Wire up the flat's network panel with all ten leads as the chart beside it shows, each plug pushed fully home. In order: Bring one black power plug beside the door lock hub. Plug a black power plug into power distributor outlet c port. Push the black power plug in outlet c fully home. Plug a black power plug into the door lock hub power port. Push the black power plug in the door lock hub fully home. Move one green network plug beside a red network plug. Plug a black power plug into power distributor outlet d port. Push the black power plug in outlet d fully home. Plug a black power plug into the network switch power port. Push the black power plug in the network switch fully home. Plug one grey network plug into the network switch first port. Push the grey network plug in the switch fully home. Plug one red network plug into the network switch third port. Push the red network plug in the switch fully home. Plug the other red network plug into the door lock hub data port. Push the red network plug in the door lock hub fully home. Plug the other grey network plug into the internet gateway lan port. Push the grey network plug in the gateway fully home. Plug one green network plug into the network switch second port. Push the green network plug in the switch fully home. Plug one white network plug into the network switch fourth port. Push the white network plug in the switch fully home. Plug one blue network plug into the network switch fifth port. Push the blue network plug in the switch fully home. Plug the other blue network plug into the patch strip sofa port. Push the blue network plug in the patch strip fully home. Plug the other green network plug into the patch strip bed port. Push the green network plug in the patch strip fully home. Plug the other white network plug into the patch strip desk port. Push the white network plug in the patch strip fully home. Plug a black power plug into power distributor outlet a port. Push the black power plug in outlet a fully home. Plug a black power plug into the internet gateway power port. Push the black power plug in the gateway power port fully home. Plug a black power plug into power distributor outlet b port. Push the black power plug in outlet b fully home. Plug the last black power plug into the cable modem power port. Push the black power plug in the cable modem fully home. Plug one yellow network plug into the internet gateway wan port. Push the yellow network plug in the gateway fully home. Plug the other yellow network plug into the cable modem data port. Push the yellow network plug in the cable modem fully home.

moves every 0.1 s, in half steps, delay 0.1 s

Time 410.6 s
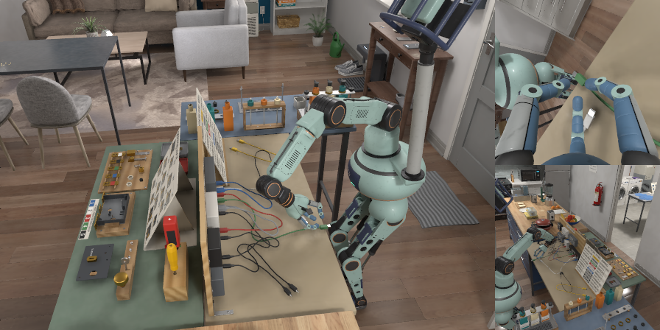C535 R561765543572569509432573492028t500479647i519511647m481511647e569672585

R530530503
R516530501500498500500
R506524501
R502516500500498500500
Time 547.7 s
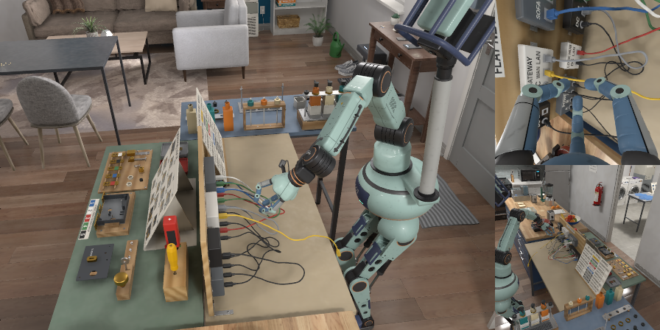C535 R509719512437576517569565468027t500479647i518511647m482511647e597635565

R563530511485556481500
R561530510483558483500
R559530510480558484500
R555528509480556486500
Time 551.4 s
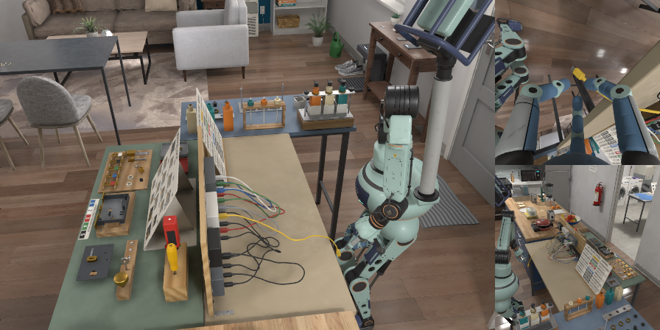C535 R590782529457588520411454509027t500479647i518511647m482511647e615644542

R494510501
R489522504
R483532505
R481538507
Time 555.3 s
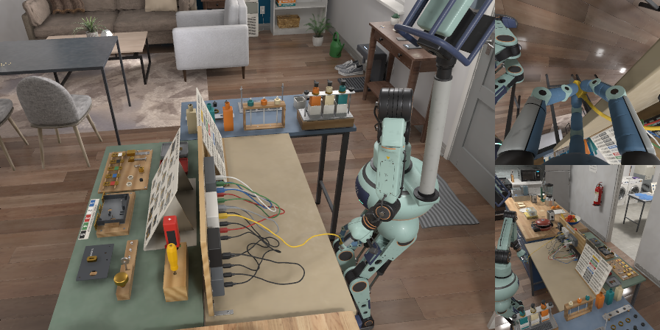C535 R584780530456587520412454508008t500492644i513506646m488505646e612642545

R475392490
R462396483503492496500
R453418480502476488500
R451438477503464484500
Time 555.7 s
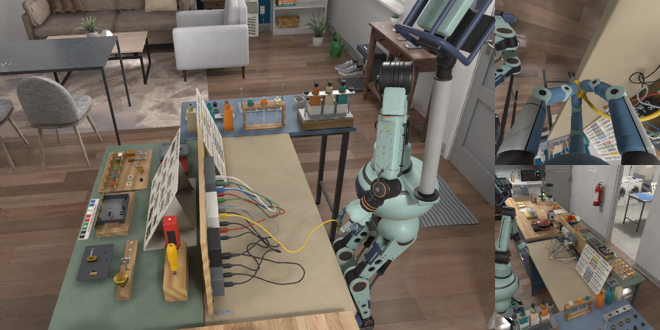C535 R579760528457589518410456503008t500492644i513506646m488505646e614631558

R455452478503460484500
R461462481505460485500
R463466481507460485500t500503499i482495491m518495490
R463470481507462485500
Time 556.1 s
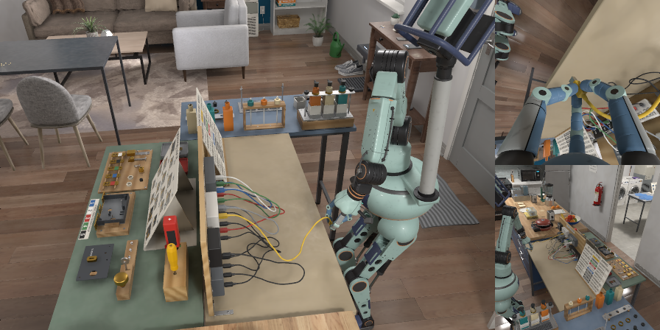C535 R569750523465593509409468475008t500492644i513506646m488505646e611625569

R465472482507462485500
R465472480509460485500
R463474479509458485500
R463476479511456484500
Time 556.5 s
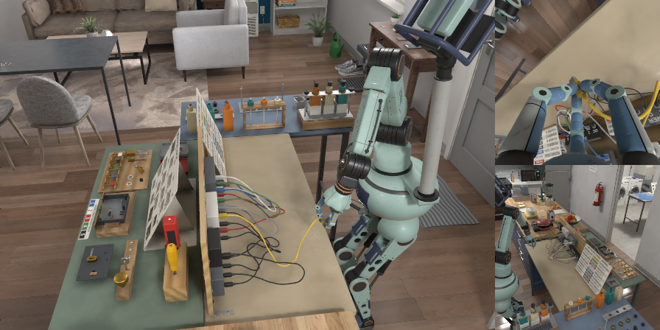C535 R562744518474596505417481448008t500492645i513506646m488505646e609625572

R459474477515452484500t500503499
R458476473517448485500
R458476471519446485500
R456476472520444487500
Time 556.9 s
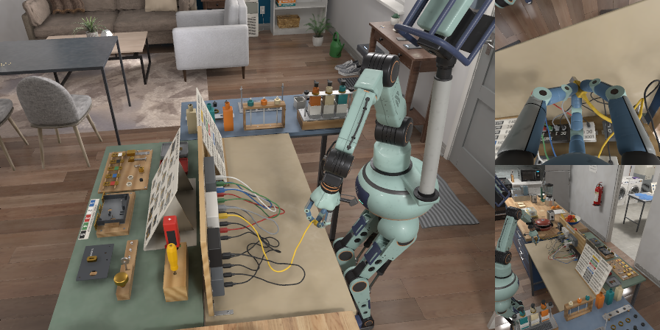C535 R553738513484598509441498419008t500492645i513506646m488505646e604628569

R456478472522444490500i481495490
R456478470524444492500
R459480469525444494500
R459482469525444496500
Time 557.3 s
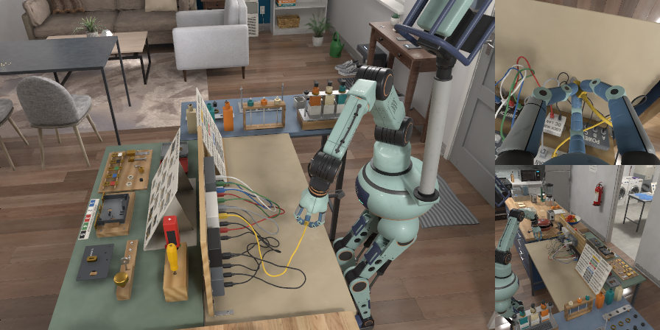C535 R543733507487597519481517403008t500492645i513506646m488505646e598636561

R459484469525444498500t500502499
R459484469524444502500
R459484469526444504500m519495490
R459484469525444506500
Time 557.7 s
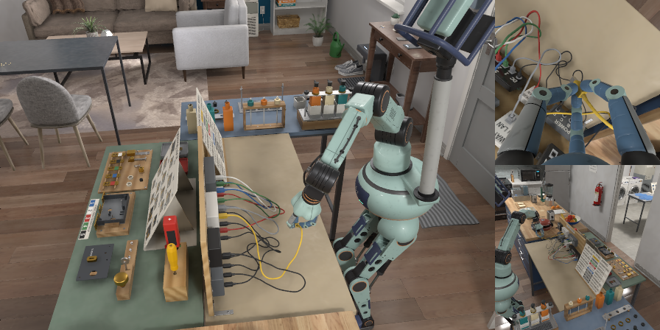C535 R534729500477593530522535409008t500492645i513506646m488505646e594646552

R457486468523444510500
R457486468522444512500
R457486468522444514500
R455488466520444516500
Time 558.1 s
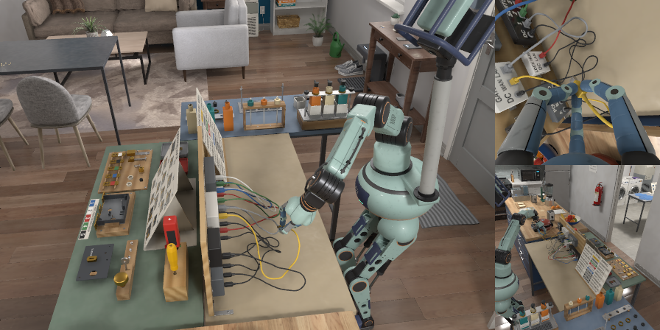C535 R523726493458585532554552434008t500492645i513506646m488505646e594652546

R453490468519444518500
R449490467517442521500
R445492466514442523500
R443494466512444522500
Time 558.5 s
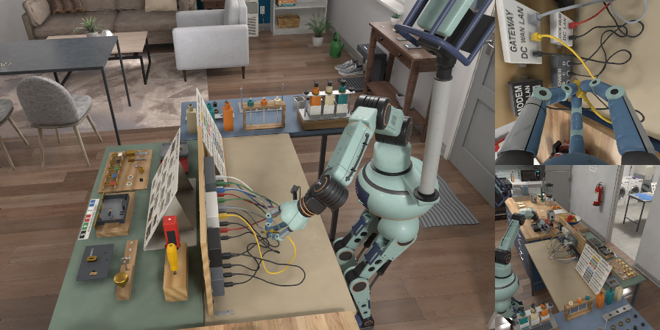C535 R512723486436574521567567469008t500492645i513506646m488505646e595653544

R435498465510442522500m519496489
R433502466506448521500
R436506473505458519500
R445510478502472513500
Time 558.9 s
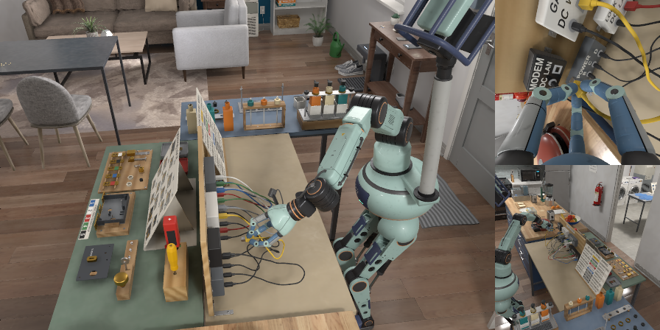C535 R497722477421562498562579501008t500492645i513506646m488505646e592653547

R456512484499486506500
R467512490
R476512496498498502500
R484508497
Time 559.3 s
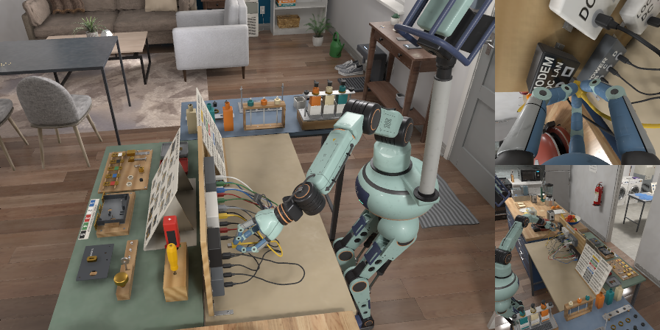C535 R488725474419558491558581507008t500492645i513506646m488505646e587658546

Rt500508496i485492492m515493492
hold
hold
Ri484493492
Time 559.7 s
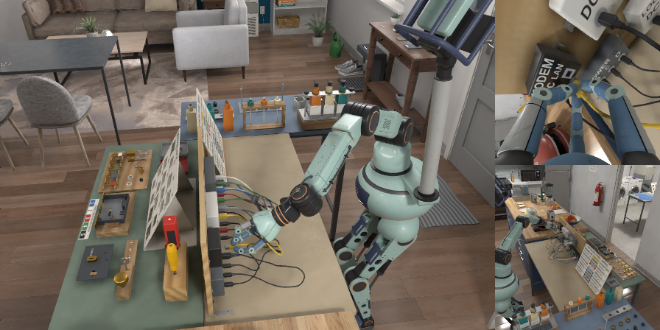C535 R487725474419558490558581507008t500493645i513505646m488505646e586660546

hold
hold
hold
hold
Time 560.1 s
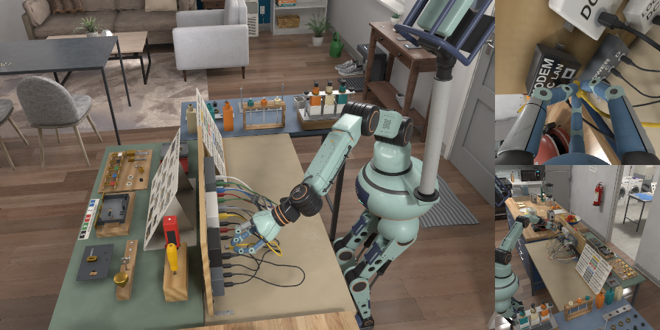C535 R487726474419558490558581507008t500493645i513505647m488505646e586660546

hold
R496498501501506504500
R491496503501510508500
R490498498
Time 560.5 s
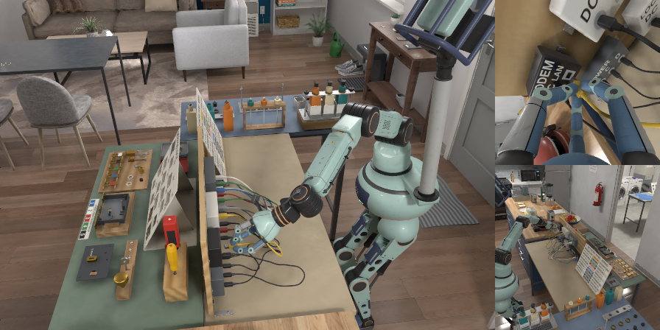C535 R486725474417556493555583505008t500493645i513505647m488505646e586661545

R492500499500502502500
R492500501
R492498499
R492500499
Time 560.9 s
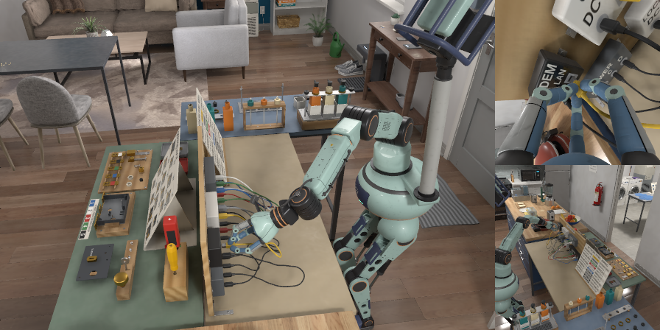C535 R484725474417555494555584505008t500493645i513505647m488505646e586663544

R494500499
R496500499
hold
hold
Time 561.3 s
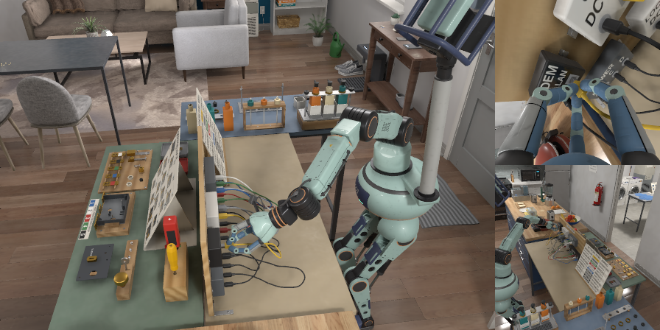C535 R483725474417555494555584505007t500493645i513505647m488505646e585664544

R494500499t500508495i482492490m517492490
R490500498t500509495i481491489m518491490
R488502500t500509495m519491489
R488504500
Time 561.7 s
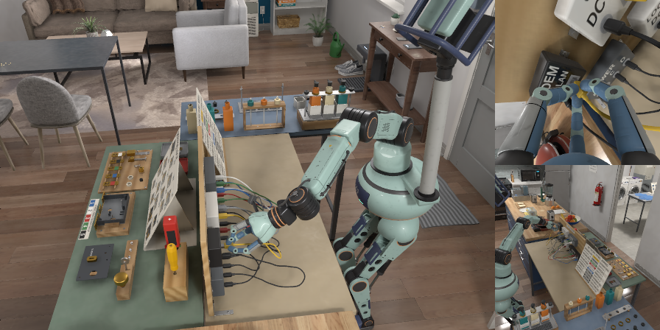C535 R483725474417555494555584505007t500494644i513505647m488506646e585664544

R488504500
R490504498
R488504498
hold
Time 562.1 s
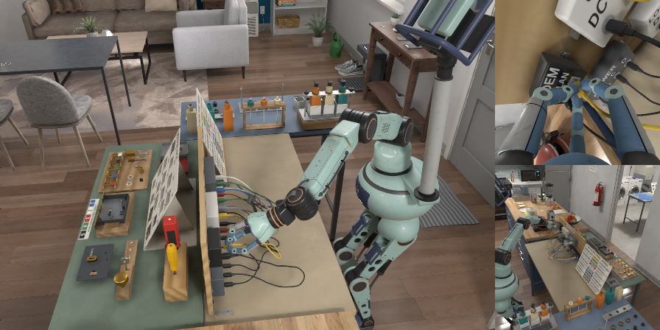C535 R482725474417555494555584505006t500495644i514505647m489507646e584665544

hold
hold
R496504499t500503498i485494492m513492493
R500504498t500494501i494500497m504497497
R500502498t500489503i500503500m498501500
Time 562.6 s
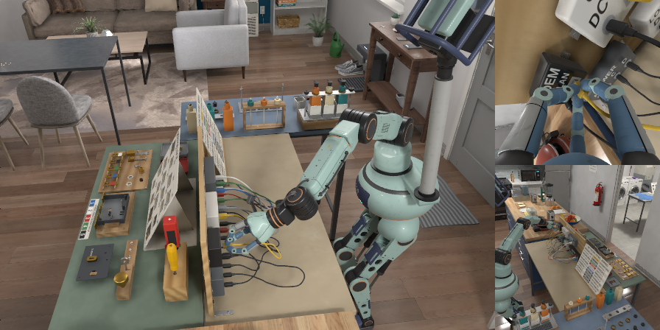C535 R482725474417555493555584505006t500495644i514505647m489507646e584665544

R504500499t500489503i500504500m497502500
R524494500i500505500m497503501
R542488503t500497501
R534490504m498502501
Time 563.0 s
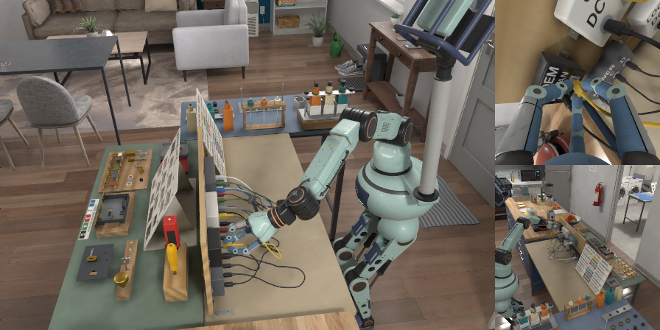C535 R484725474417555494555584505017t500483647i516508647m486507646e586663544

Rm499500500
R500502500t500501500i500499500m500499500
hold
Rm501500500
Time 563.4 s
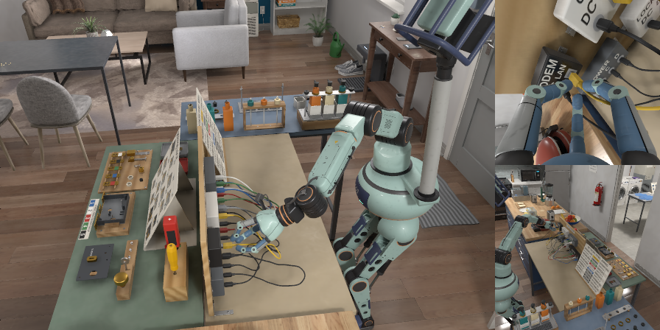C535 R488723474417555494555584505019t500483647i515510647m485509647e588659545

hold
Rt500506500i496497500m505498500
R496500501
R492502501t500506500i496497500m505497500
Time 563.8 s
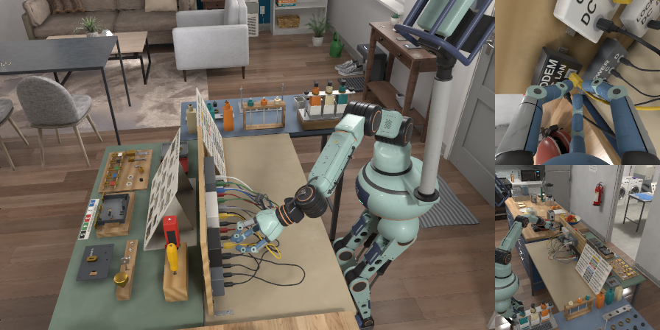C535 R488723474417555494555584505014t500486647i513508647m487508647e588659545

R494504501t500506500i495497500m505497500
R496504499t500506500i495498500m505497500
R496504499t500505500i495498500m505497500
R496504499i495497499m505497499
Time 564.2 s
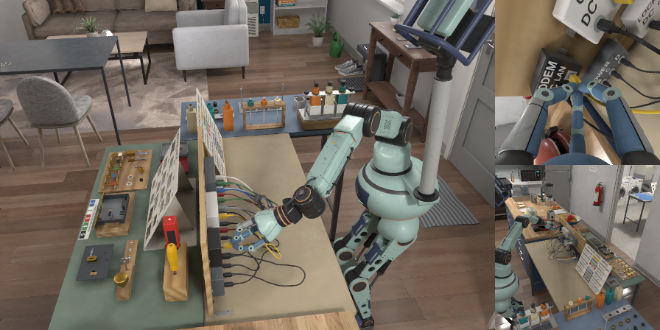C535 R487724475417555494555584505002t500493647i509505647m492505647e587660545

R494502499t500507496i492495495m508495495
R490500498t500510495i489494493m512493493
R484496499t500508496i490495495m510494494
R480496499
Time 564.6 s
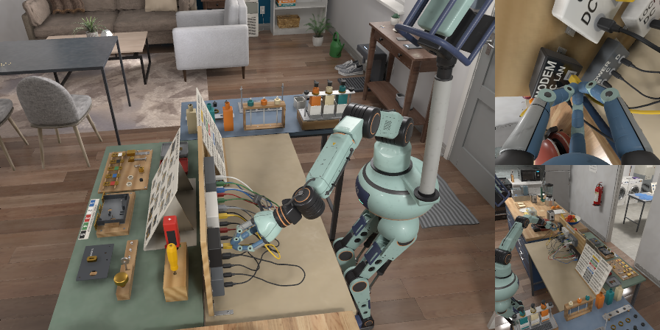C535 R487724474417555494555583505000t500495647i508505647m493505648e587661544

R478498500
R477498502
R479500503
R480500501
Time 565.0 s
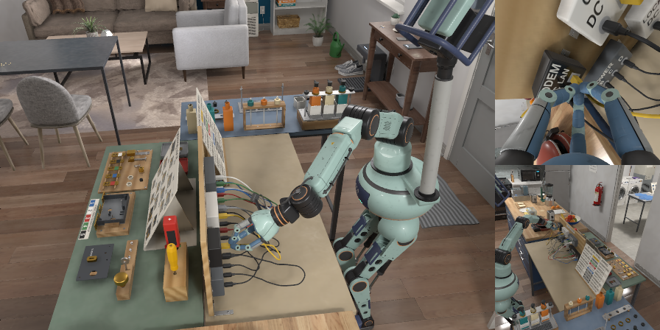C535 R485723474417555494555583505000t500496646i508507648m493507648e586662544

R480500501
hold
R479502503
hold
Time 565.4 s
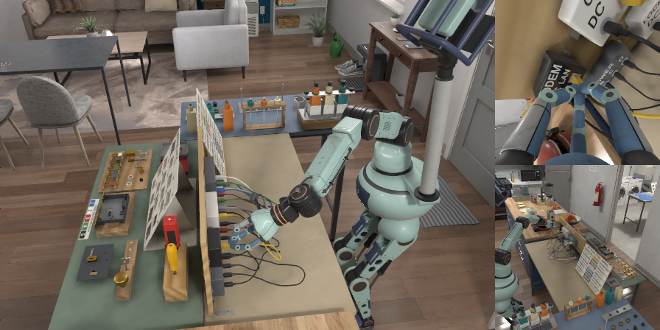C535 R485723474417556494556583505001t500497646i508508648m493508648e586662544

hold
R490504498m510490494
R500504498500500500500i491491494
R504504499t500500499i495494496m505493496
R508502499t500492500i502500498m497499498
